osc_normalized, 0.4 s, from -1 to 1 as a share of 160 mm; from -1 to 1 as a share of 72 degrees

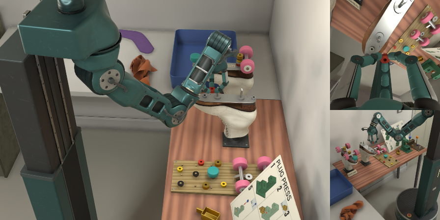R 341 388 297, -1 0 -100, 23 -97 0, 17, tips 0 -17 152, 15 8 152, -15 8 152. Base. Camera 466 -884 1261, -18 75 -64, 98 22 -2

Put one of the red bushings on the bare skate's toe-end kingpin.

[0.092, 0.191, 0.044, -0.004, -0.005, -0.062, 0.96, 0.000, 0.000, 0.000, 0.000, 0.000, 0.000, 0.000, 0.000, 0.000, 0.000, 0.000, 0.000]
